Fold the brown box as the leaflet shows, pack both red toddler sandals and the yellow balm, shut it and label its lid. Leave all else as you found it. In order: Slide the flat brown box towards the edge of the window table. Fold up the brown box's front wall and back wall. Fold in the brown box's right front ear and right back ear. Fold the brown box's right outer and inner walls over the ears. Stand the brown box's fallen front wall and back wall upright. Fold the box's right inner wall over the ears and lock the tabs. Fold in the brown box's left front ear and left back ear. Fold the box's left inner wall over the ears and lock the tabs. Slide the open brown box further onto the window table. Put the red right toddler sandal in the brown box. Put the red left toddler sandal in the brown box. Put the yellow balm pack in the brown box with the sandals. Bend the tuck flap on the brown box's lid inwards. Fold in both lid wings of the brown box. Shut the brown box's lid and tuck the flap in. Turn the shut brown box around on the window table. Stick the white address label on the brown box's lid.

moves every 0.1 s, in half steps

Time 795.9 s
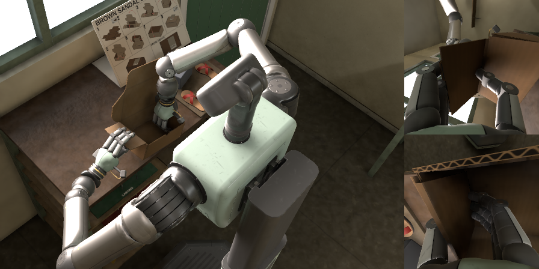C554 R491868528500600499432499427005t500481645i523502645m500504646r477505645e553765553 L459834489560470574519595524010t500517642i523472645m500488645r477489645e435813366

Lm500503500
Lt500497500i500501500m500502500
Lt500499501i500499500m500500501r500501500
Lt500500501
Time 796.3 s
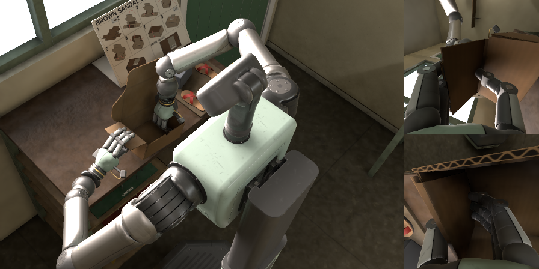C554 R491868528500600499432499427005t500481644i523502645m500504646r477505645e553765553 L459834489560470574519595524010t500517643i523473646m500489645r477490645e435813366

L499496496500500500500i500499500r500500501
L495496488497500503500t500499499i500501500m500501499r500499500
L492496485497500503500i500500501m500500499
L489494485497500503500t500499498i500499500
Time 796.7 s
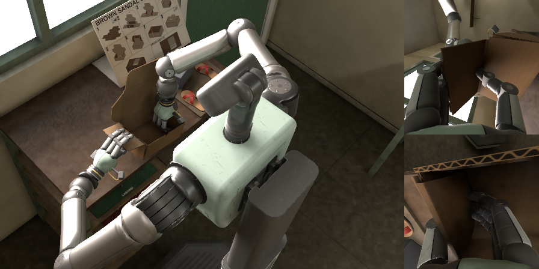C554 R491868528500600499432499427005t500481644i523502645m500504646r477505645e553765553 L458834487560473575517596521012t500518643i523473646m500489645r477488645e434812364

L489494485496500504500t500500499m500498500r500499500
L491494484496500504500t500501499i500498500m500498500r500498500
L492500485497500503500t500505500i500494500m500493500r500493500
L493508490497500503500t500512502i500491501m500485501r500486501
